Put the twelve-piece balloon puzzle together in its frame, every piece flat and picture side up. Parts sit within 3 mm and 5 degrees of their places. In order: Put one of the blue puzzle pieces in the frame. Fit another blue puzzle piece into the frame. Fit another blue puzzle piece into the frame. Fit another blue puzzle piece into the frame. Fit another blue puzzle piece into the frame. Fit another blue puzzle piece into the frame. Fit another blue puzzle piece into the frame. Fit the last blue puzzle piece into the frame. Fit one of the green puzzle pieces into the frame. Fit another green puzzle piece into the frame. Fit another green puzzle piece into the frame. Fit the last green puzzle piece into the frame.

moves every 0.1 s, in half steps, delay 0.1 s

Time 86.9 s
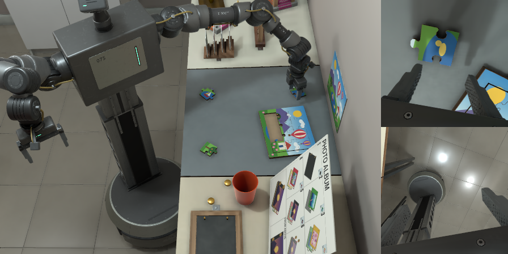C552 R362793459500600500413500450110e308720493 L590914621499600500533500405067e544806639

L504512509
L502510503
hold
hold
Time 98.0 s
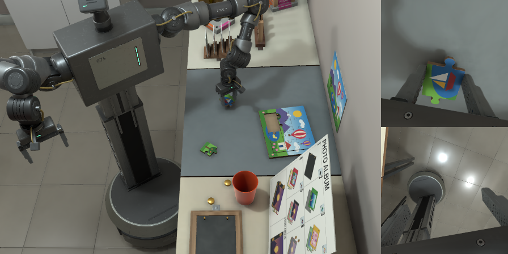C552 R362793459500600500413500450110e308720493 L513912608500600499412499453055e541802650

L604494419502526499500
L606494418500526500500
L603496417500524500500
L603500417499524498500
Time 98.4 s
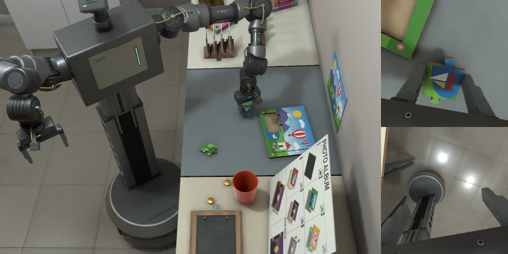C552 R362793459500600500413500450110e308720493 L534911592499600500405499468055e544803641

L600502419499524498500e516514428
L596504424499524498500
L586504434501522497500
L567508446502518499500
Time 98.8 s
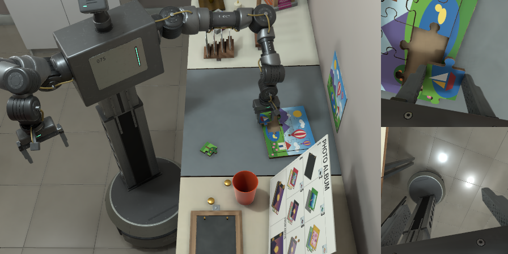C552 R362793459500600500413500450110e308720493 L553911577499600500401499484055e547806628

L542512466500510500500
L522514482499506498500
L508514494499502498500
L503512501
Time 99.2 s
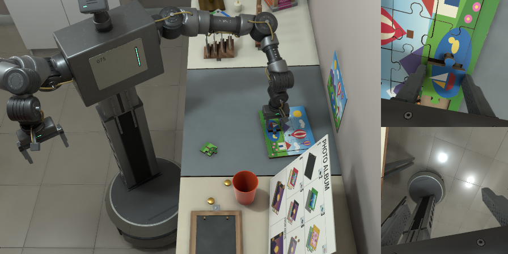C552 R362793459500600500413500450110e308720493 L561913571500600500400500491055e548809619

L498510501
hold
hold
L500500500
